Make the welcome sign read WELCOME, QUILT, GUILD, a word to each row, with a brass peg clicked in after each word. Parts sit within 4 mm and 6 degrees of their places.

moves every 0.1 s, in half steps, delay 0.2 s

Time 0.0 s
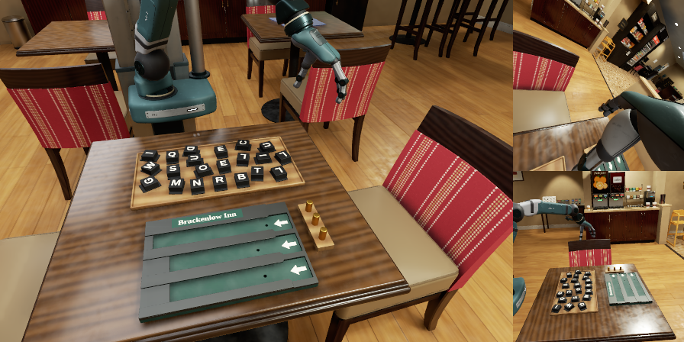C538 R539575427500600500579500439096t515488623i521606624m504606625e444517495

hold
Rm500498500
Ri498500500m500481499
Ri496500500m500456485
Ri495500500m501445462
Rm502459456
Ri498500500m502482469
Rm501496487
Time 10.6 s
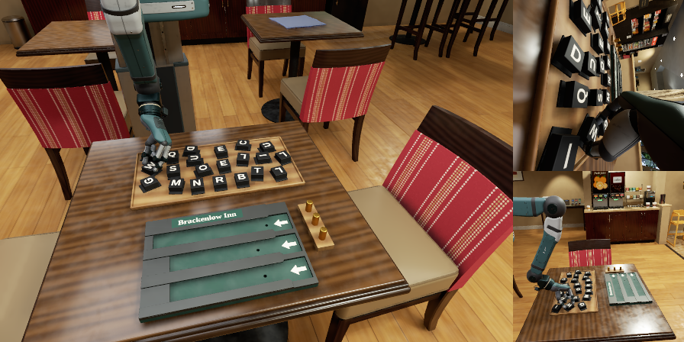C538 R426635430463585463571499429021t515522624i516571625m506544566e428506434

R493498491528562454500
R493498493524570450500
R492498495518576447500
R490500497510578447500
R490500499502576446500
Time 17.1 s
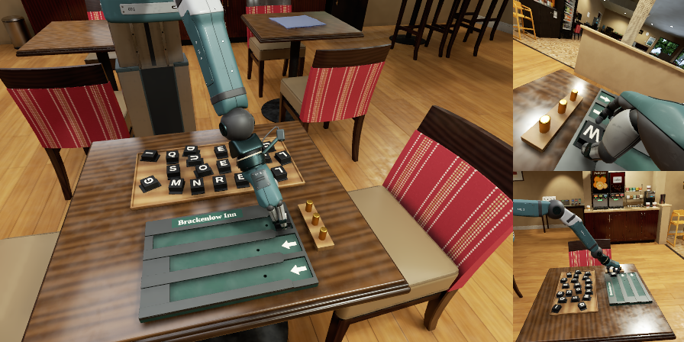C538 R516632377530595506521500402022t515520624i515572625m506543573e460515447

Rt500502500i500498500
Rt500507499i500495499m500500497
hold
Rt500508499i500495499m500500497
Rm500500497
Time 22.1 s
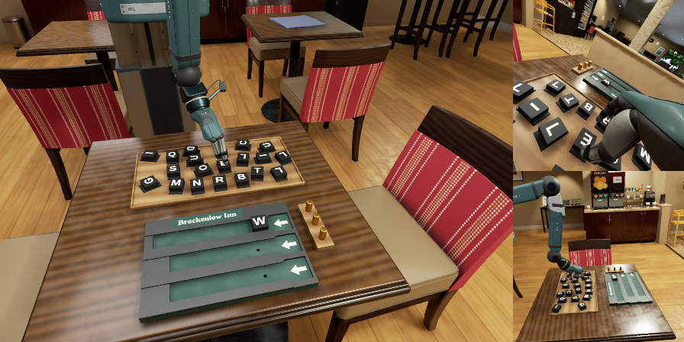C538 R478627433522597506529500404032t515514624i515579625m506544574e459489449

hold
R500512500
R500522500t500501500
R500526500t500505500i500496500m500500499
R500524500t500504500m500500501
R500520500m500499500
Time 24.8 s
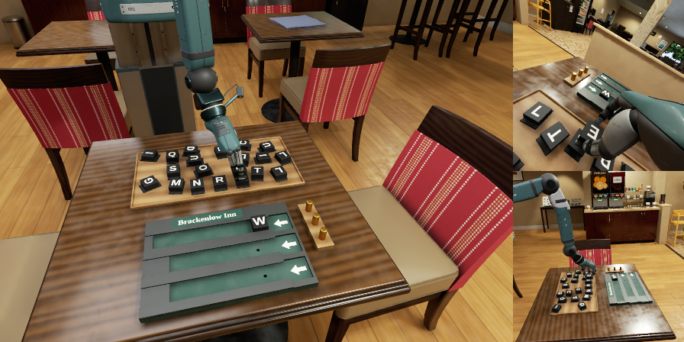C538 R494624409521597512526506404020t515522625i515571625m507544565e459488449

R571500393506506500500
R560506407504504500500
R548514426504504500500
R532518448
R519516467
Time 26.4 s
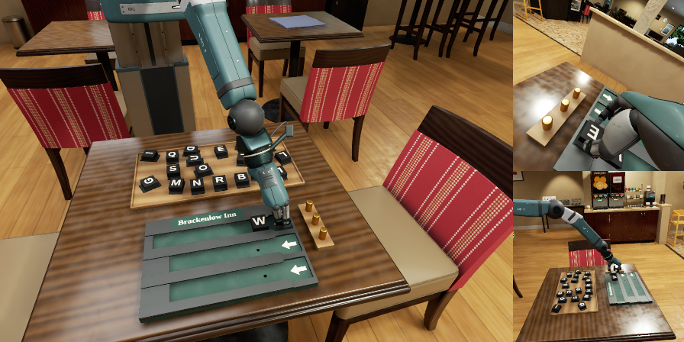C538 R517631377521596519521514403020t515522625i515571625m507544565e460517448

R500502496498500498500
R500502496496500498500
R498502500491500493500
R498504502487502491500
R498504504485502489500
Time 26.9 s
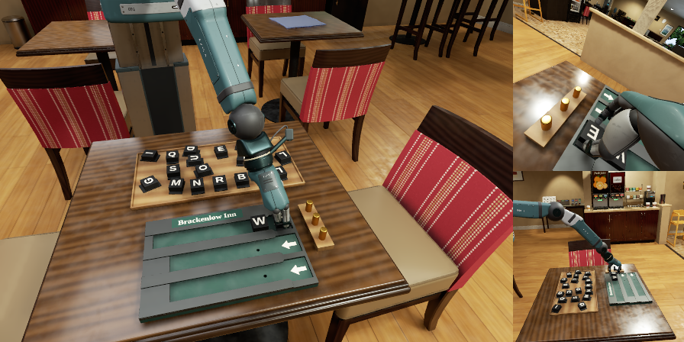C538 R517632376523596515521510403020t515522625i515570625m507544565e460517448

R498504504487500491500
R498504504491500493500
R498502502496500498500
R494502500
R488502499500500502500
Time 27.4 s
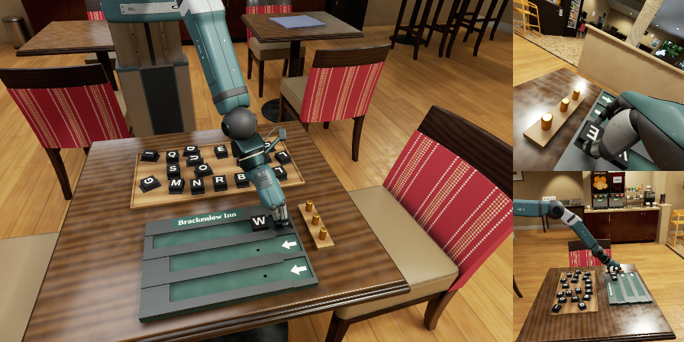C538 R517633377529595506521500402020t515522625i515570625m507544565e460516447

R484500497
R482498497500500502500
R472498494500500504500
R461500491500500506500
R457500490500500506500
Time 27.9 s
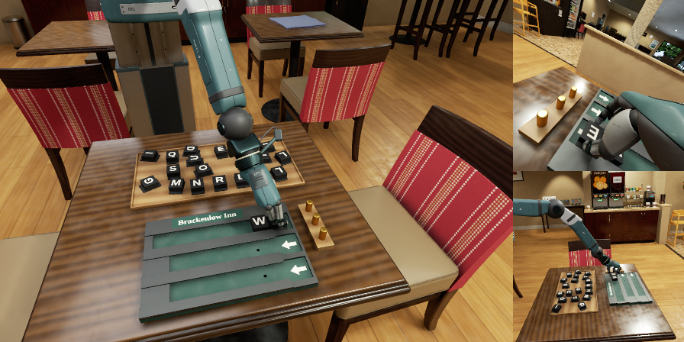C538 R512633376527596506521500402020t515522625i515571625m507544565e459514446

R462500493500500506500
R472500494
R480500494
R488500497500500502500
hold
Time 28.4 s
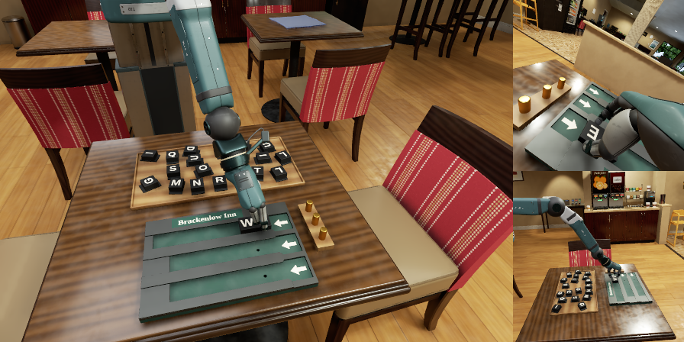C538 R504633374524597505521500402020t515522625i515571625m507544565e455512444

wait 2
Rt500504499i500497499
R502498500t500499500i500499500
R502488504500496502500t500498500i500502500
R501476508501492508500t500496500i500504500
R501464514503484514500t500493500i500508500m500500502
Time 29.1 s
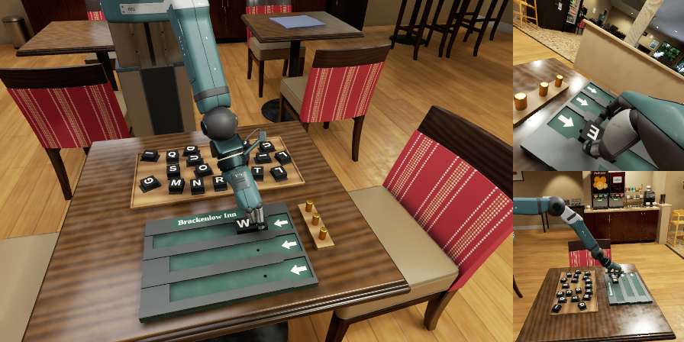C538 R503632374523597506521501402022t515521625i515571625m507544565e455510444

R502460522504476520500i500506500m500500505
R504468530506464529500m500500506
R503480538509454535500t500499500i500501500m500500506
R502490546511442541500
R502498554514432543500m500500503
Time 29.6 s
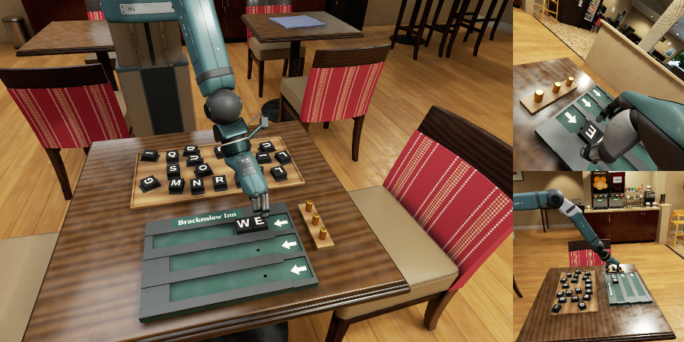C538 R503624381499599513545511411032t515514625i515579625m507544571e457501446

R503502566518418548500
R502504574522408546500
R501504580526400544500
R497504582531396541500
R493504584535392535500
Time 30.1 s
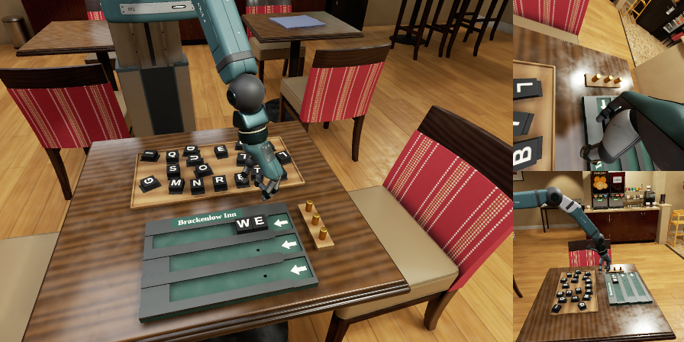C538 R501624398452587508581548467032t515514625i515579625m506544574e464502450

R491502584540392529500
R489504585544394524500
R487502583549396520500
R485502581553400514500
R486500577555404511500
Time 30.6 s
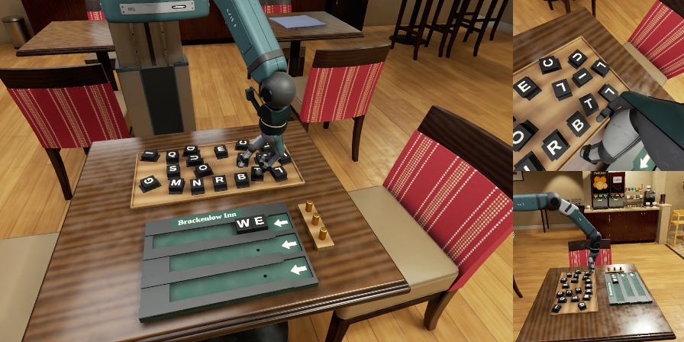C538 R498624419437575479553561559032t515514625i515579625m506544574e472508457

R486500569556416507500
R487498561554426504500
R486500553550440504500
R490502543544450502500
R491508533536462501500
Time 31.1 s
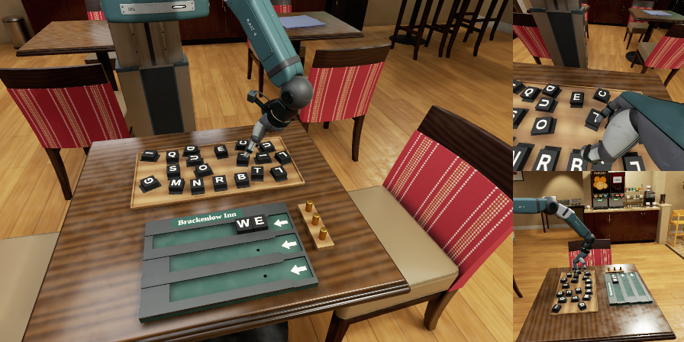C538 R495624436451584475490523597032t515514625i515579625m506544574e478514463

R494514526528472500500
R495518518518482499500
R497516510512488499500
hold
hold
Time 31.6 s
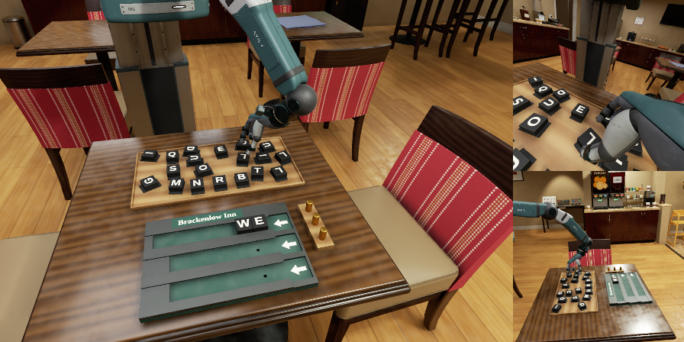C538 R494627442456588484467501594032t515514625i515579625m506544574e479522465

hold
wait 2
R498508500
R496514500
R496516498
R496514496500500498500
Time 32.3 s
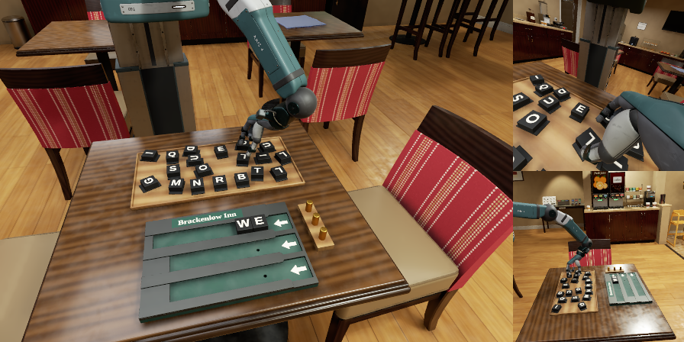C538 R494629442456589484466500594032t515514625i515579625m506544574e478524465

R496516498
R496516498
R498514500
R498512500t500502500i500499500
R500510500t500506499i500495500m500500498
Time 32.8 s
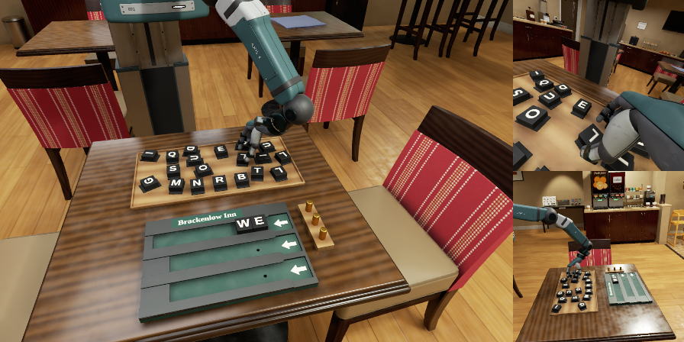C538 R493633442457589485467500594032t515514625i515579625m506544574e477528465

R500508500t500505500m499500500
R500504500t500501500i500498500
R500502500t500505500i500496500m500500499
Rt501507499i501494499m501500497
hold
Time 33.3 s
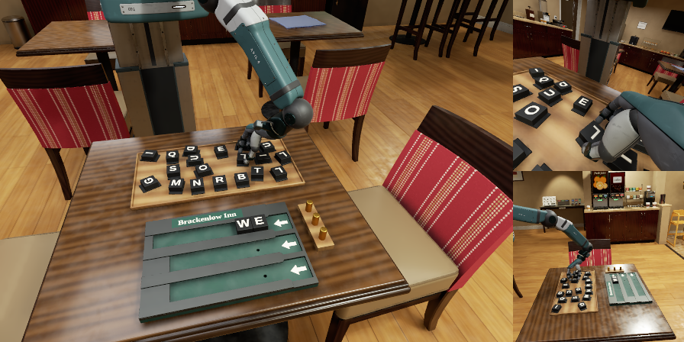C538 R493635442457589485467500594025t515519624i515575625m506543574e477530466

Rt500506499i500494499m500500497
Rm500500497
Rm500500497
Ri501494499m500500497
R500498500
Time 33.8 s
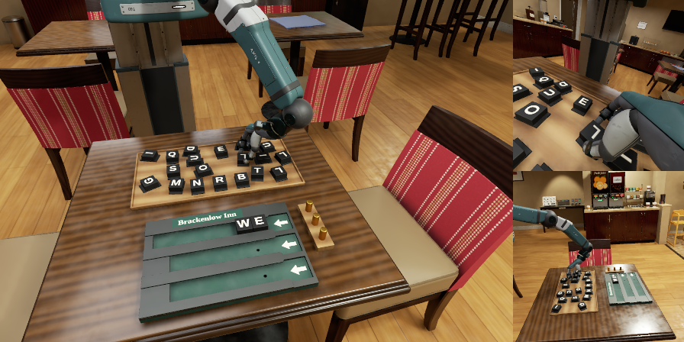C538 R493635442457589485467500594022t515521624i515573625m507544568e477530466

R500488496496504502500m500500497
R503474492492508501500
R507456485484516501500
R512448477478524502500
R517456465470534504500
R520470457462544503500
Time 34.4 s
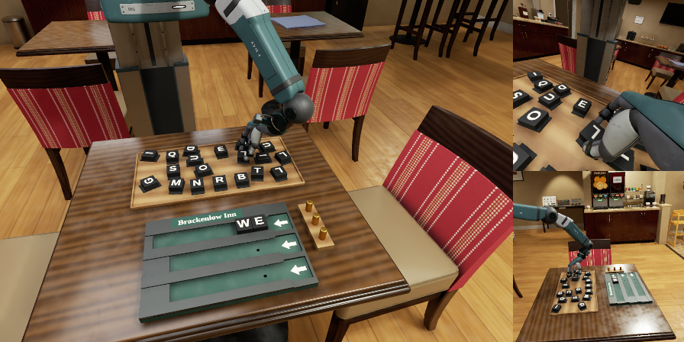C538 R494628439455587481474508596022t515521624i515573625m507544565e478520464

R525486446454556502500
R527496438450566502500
R532502428448578502500
R535504423446588498500
R535502419448594494500
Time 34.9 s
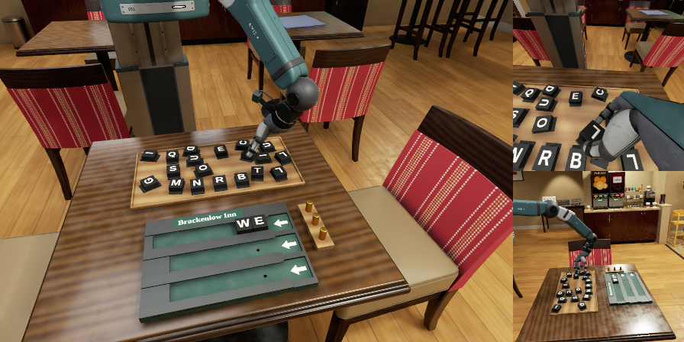C538 R500623426441577474520544588022t515521624i515573625m507544565e475519460

R535500417451596490500
R533500412455598486500
R531500412459600483500
R529498414464600479500
R527496414468600475500
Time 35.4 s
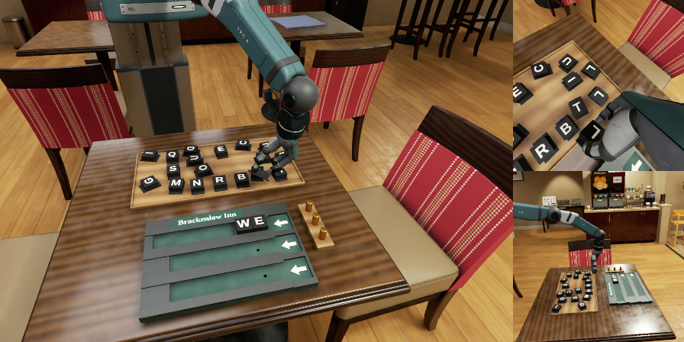C538 R508623405433574499573566519022t515521624i515573625m507544565e468527456

R525496420472594472500
R520498427476586470500
R517500437482574470500
R512502447486562473500
R509510459490548477500t501506499m500501500
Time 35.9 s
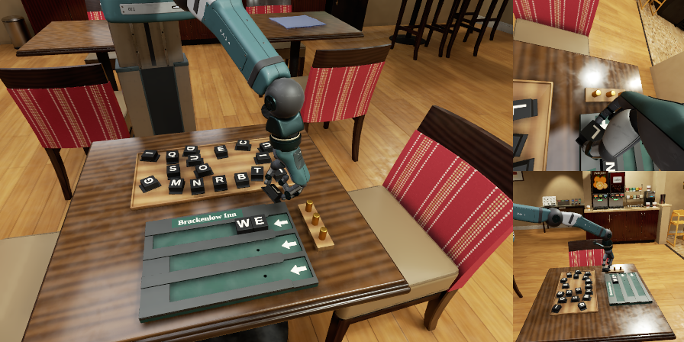C538 R516622386464590525568544441022t515521624i515573625m507544565e463525451

R507514466492538481500
R506518478495526488500
R503514488497514492500
R500510494498506496500
hold
